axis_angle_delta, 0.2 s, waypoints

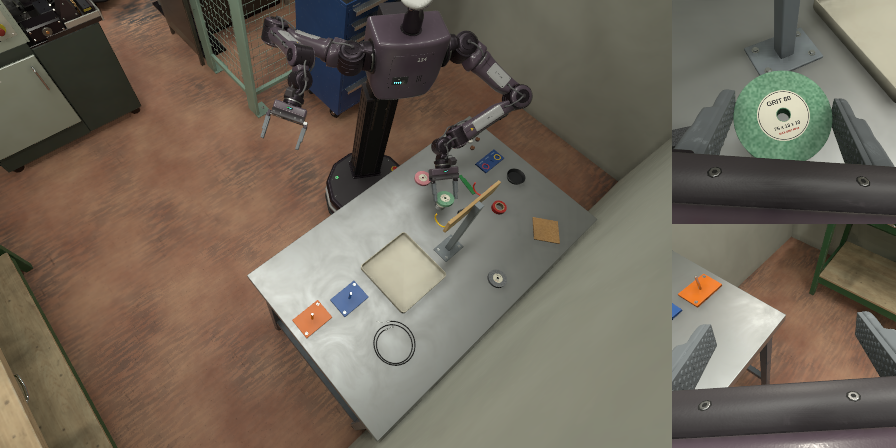R 400 -535 1264, 74 -45 -50, -43 -89 15, 110. L 540 102 951, 83 -3 -56, -5 -100 -3, 74. Base. Camera 1285 -585 2352, -44 14 -89, 20 98 5

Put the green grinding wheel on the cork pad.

right position: 0.1 -0.1 -0.1; rotation: 0.96 0.25 0.09 0.1
left position: 0.1 -0.1 0.0; rotation: 0.71 -0.47 0.53 0.1; gripper: 6.0
base: -0.5 2.2 -0.6
